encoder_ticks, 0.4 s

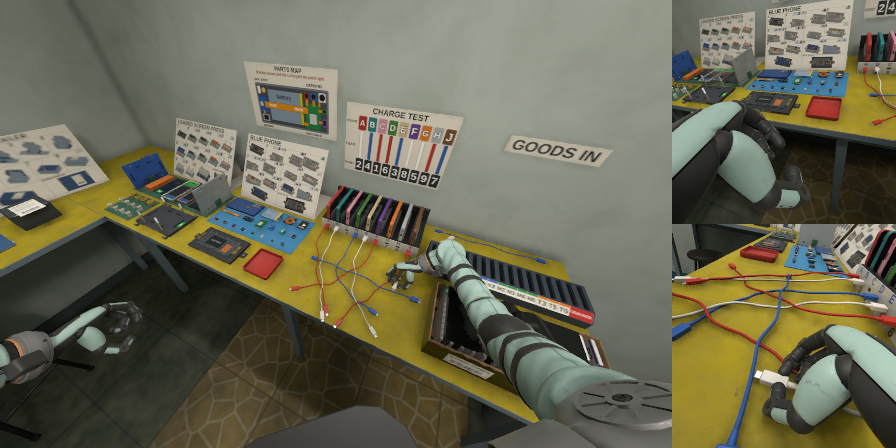R joints 27 31 6 49 107 -99 -18, 459 -328 798, -34 46 -82, 81 58 0, 2, tips 15 28 90, 16 49 92, 5 37 60. L joints -8 58 10 129 89 -68 59, 375 289 1014, 2 -57 -82, -100 -4 0, 14, tips 14 -21 90, 14 -58 92, 5 -36 62. Torso joints 318. Base. Head -15 39. Camera 104 -22 1455, 72 -20 -67, -25 -97 1
2358,2398,2114,2601,3268,918,1841,2,15,28,90,16,49,92,5,37,60,1960,2712,2156,3516,3066,1270,2723,14,14,-21,90,14,-58,92,5,-36,62,318,0,0,2048,1880,2489

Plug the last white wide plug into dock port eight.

2349,2411,2111,2650,3286,898,1890,0,16,42,83,19,34,83,5,37,57,1960,2713,2156,3516,3066,1270,2724,14,14,-21,90,14,-58,92,5,-36,63,318,0,0,2048,1878,2489
